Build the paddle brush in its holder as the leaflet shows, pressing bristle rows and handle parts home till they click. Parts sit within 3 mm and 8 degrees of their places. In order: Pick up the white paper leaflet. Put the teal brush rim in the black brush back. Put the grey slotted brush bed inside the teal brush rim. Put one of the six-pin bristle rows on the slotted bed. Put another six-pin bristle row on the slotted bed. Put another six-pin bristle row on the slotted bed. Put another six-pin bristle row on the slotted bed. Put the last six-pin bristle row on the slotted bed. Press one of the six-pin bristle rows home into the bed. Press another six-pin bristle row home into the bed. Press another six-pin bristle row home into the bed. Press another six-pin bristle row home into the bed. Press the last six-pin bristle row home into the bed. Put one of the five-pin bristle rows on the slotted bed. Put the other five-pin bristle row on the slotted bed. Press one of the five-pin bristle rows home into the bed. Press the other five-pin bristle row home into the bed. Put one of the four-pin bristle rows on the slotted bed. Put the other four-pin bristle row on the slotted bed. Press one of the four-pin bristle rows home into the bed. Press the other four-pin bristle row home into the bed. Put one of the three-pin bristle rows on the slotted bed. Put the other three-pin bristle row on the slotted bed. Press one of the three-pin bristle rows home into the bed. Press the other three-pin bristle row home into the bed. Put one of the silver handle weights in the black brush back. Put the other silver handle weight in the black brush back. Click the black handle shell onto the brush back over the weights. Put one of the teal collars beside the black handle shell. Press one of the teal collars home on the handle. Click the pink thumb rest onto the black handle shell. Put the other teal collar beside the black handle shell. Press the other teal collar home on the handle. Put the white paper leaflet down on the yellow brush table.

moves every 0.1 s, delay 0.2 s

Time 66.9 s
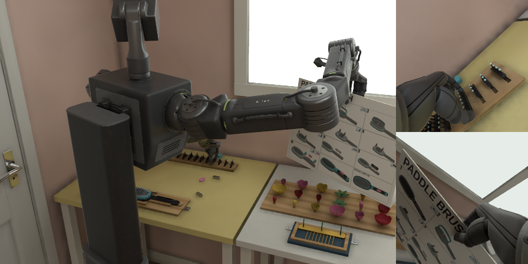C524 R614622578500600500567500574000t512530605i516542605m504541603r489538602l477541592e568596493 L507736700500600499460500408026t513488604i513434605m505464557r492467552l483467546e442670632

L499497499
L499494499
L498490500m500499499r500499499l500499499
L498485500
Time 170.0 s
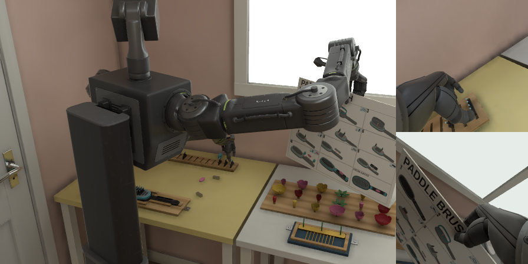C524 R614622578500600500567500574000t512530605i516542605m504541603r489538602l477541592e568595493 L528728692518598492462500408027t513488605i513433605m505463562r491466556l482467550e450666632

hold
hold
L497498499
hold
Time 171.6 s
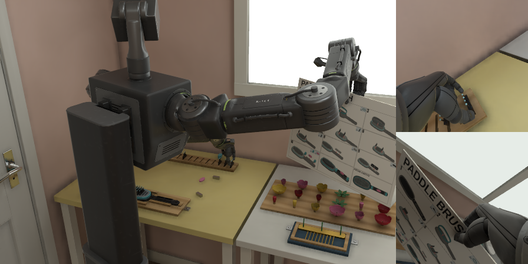C524 R614622578500600500567500574000t512530605i516542605m504541603r489538602l477541592e568595493 L527734692517598492461500408027t513488605i513433605m505463562r491466556l482467550e453664631

Lt500497500i500503500
Lt500491500i500508500
Lt500488500i500512500
Lt500496499i500503500r500500499l500500499
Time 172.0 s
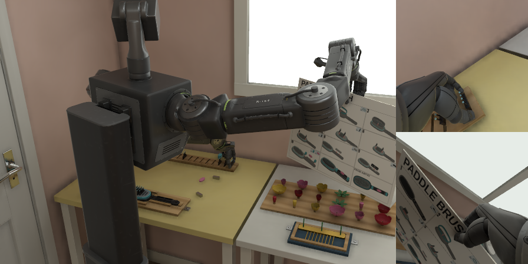C524 R614622578500600500567500574000t512530605i516542605m504541603r489538602l477541592e568595493 L528736692517598492461500408026t513488605i513434605m505463562r491466556l482467550e455663631

Lt501492498i501508498m500500498r500500498l500500498
Lt501487497i502512497m500500497r500500497
Lt501487497l501500498
Lt500486497i501513497m500500497r500500498l501499498
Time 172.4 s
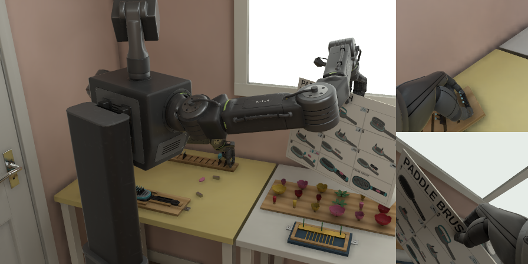C524 R614622578500600500567500574000t512530605i516542605m504541603r489538602l477541592e568595493 L527736692517598492461500408017t513482604i513441605m505463562r491466555l482467549e455663632

Lr500500498
Lt501486497i502514497m500500497r500500498l500500498
Li502514496r500500498l500500498
Li502515496m500500497r500500498
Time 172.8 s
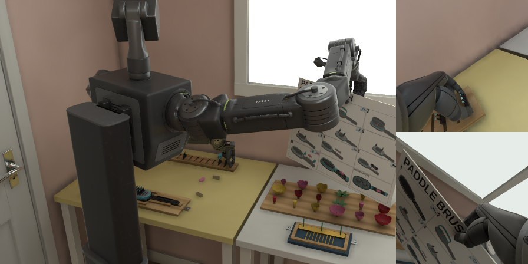C524 R614622578500600500567500574000t512530605i516542605m504541603r489538602l477541592e568595493 L528736692517598492461500408015t513480604i512441605m505463558r492466552l482466547e455663632

Lr500500498l500499498
L498497499t501485496m500500498r500499498
L498493499
L498489499m500499498r500499499l500499499
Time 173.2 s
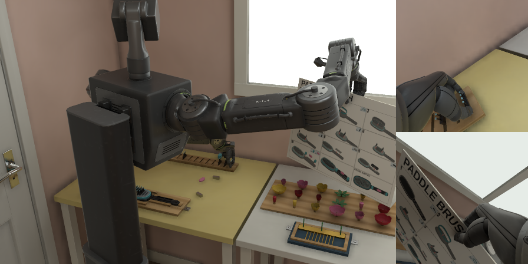C524 R614622578500600500567500574000t512530605i516542605m504541603r489538602l477541592e568595493 L528736692517598492461500408015t513480605i513441605m505463555r492467550l482466545e455663632

L498484499
L496476498
L493467496r500499499
L482464490
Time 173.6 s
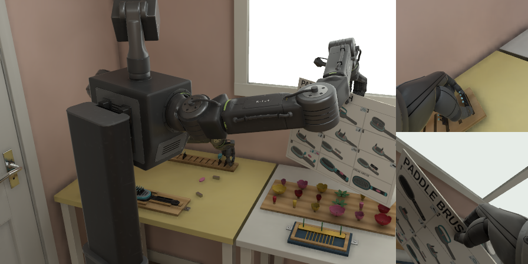C524 R614622578500600500567500574000t512530605i516542605m504541603r489538602l477541592e568595493 L527733692517598492461500408016t513480604i513441605m505462553r492465548l482465543e453665631

L468470479e449524495
L454480469e438527490
L446490462e434525485
L443496460e435521480
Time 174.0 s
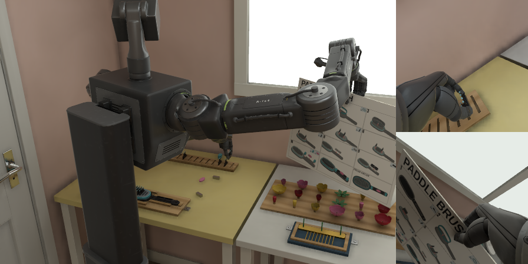C524 R614622578500600500567500574000t512530605i516542605m504541603r489538602l477541592e568595493 L523723689517598493461500408016t513480604i513441605m505462553r492465547l482465543e442671630

L442499460e437516478
L442500461e438511477
L442501461e439507476
L442501461e440502475
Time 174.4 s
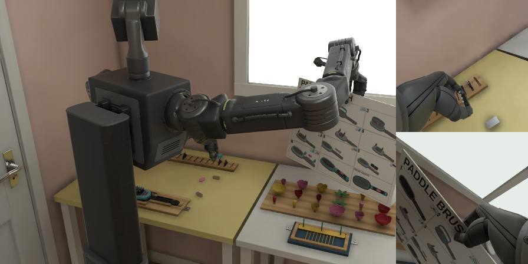C524 R614622578500600500567500574000t512530605i516542605m504541603r489538602l477541592e568595493 L506721677517598493461500408016t513480604i513441605m505462553r492465547l482465543e421679624

L442501461e440497474
L442500461e441492474
L442500461e441487473
L442500460e442483472
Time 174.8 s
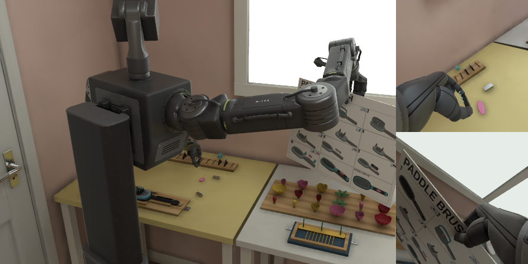C524 R614622578500600500567500574000t512530605i516542605m504541603r489538602l477541592e568595493 L487721664517598493461500408016t513480604i513441605m505462553r492465547l482465543e400680616

L442501461499499500500e443478471
L443501461
L443501461
L442500461
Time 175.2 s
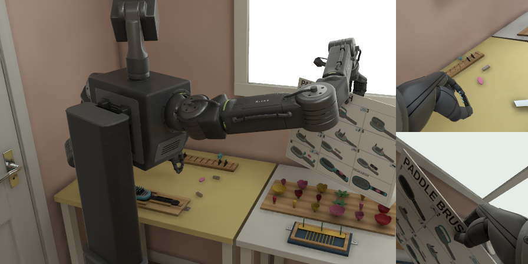C524 R614622578500600500567500574000t512530605i516542605m504541603r489538602l477541592e568596493 L469721651518598493461500408016t513480604i513441605m505462553r492465547l482465543e381675606

L442500461e451457467
L444504462500500501500e457455471
L449510465e466459472
L460517473
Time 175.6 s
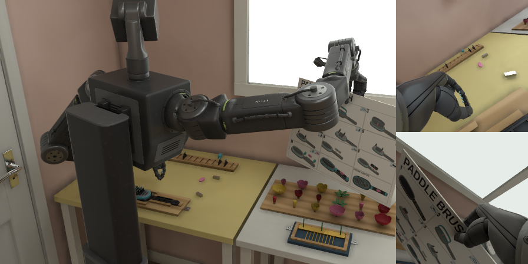C524 R614622578500600500567500574000t512530605i516542605m504541603r489538602l477541592e568596494 L451720639518598492462500408016t513480604i513441605m505462553r492465547l482465543e363664595

L474522483
L487521491
hold
hold
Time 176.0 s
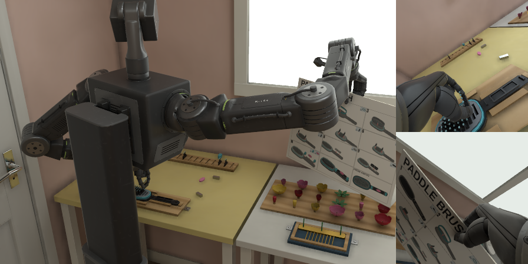C524 R614622578500600500567500574000t512530605i516542605m504541603r489538602l477541592e568595494 L437725629517598492462500408016t513480604i513441605m505462553r492465547l482465543e355653586

hold
hold
hold
hold
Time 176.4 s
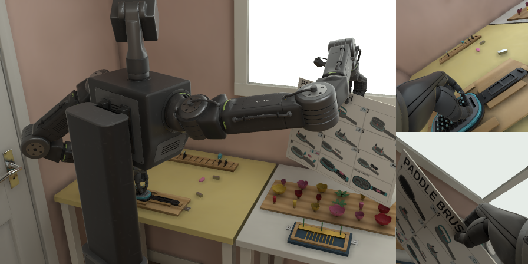C524 R614622578500600500567500574000t512530605i516542605m504541603r489538602l477541592e568595494 L436728628517598492462499408016t513480604i513441605m505462553r492465547l482465543e355654585

hold
hold
hold
hold
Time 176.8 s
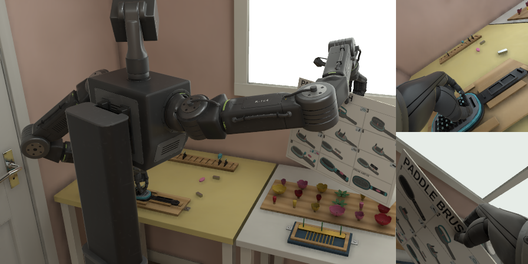C524 R614622578500600500567500574000t512530605i516542605m504541603r489538602l477541592e568595494 L436728628517598492462499408016t513480604i513441605m505462553r492465547l482465543e355654585

hold
L499501500
hold
hold
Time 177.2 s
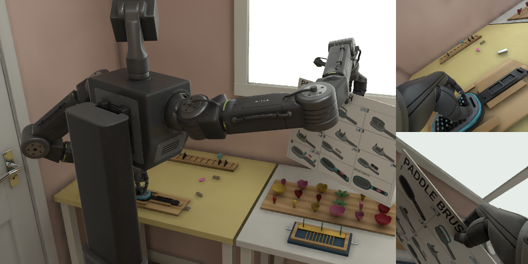C524 R614622578500600500567500574000t512530605i516542605m504541603r489538602l477541592e568595494 L436728628517598492462499408016t513480604i513441605m505462553r492465547l482465543e355654585

hold
hold
L498502500
L497504499
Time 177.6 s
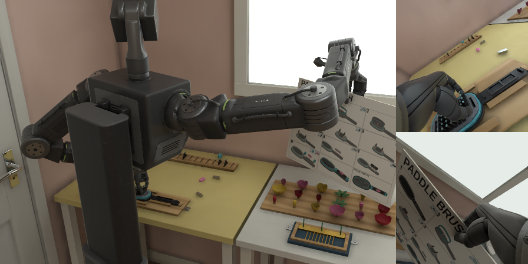C524 R614622578500600500567500574000t512530605i516542605m504541603r489538602l477541592e568595494 L436729629517598492462499408016t513480604i513441605m505462553r492465547l482465543e355654585

L497506499501499499500
L498507499
L498507500
L499507500500500500500
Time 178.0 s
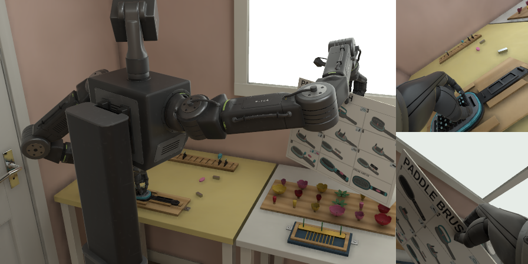C524 R614622578500600500567500574000t512530605i516542605m504541603r489538602l477541592e568595494 L436730629517598493462500408016t513480604i513441605m505462553r492465547l482465543e356655584

hold
L499503500
hold
L499500500
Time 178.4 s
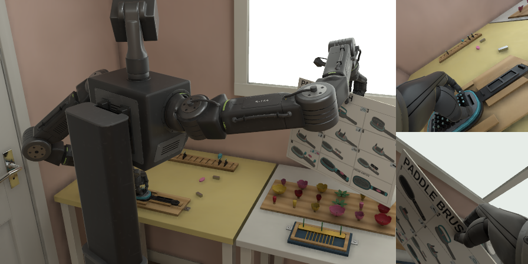C524 R614622578500600500567500574000t512530605i516542605m504541603r489538602l477541592e568595494 L436732629517598493462500407016t513480604i513441605m505462553r492465547l482465543e357656583

hold
hold
hold
hold
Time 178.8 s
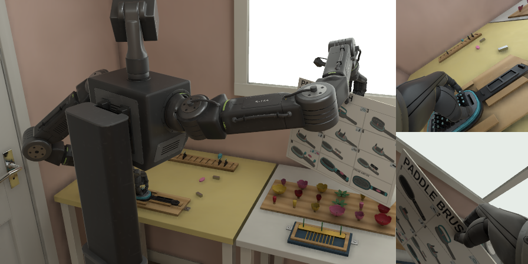C524 R614622578500600500567500574000t512530605i516542605m504541603r489538602l477541592e568595494 L436732629517598493462500407016t513480604i513441605m505462553r492465547l482465543e357656583

hold
Lt501492498i501508498
Lt500499500i500501500
L498500499t500501500i500499500
Lt500502500i500499500
Lt500502500i500498500
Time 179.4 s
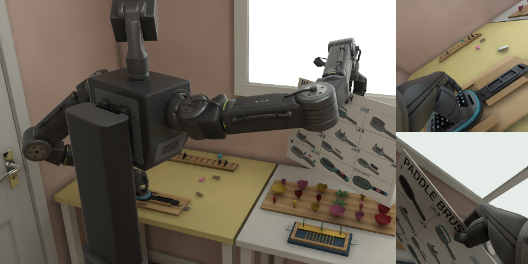C524 R614622578500600500567500574000t512530605i516542605m504541603r489538602l477541592e568595494 L436732629517598493462500407017t513481604i513441605m505462553r492465547l482465543e357656583

Lt500503500i500498500
L499500500t500505500i500496500m500501503r500501502l500500501
Lt500506500m500501506r500501505l501502503
Lt500505500m500501507l500501503
